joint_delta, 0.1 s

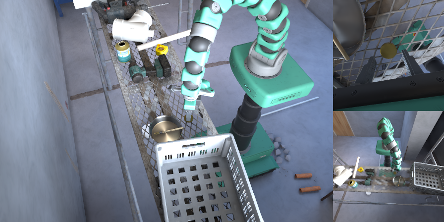R joints -29 9 22 28 -56 17 -106, 476 129 52, 0 0 -100, -43 -90 0, 58. Torso joints 419. Camera 786 790 1055, -17 -56 -81, -95 32 -2

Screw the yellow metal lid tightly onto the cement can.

R499501499500502500504500
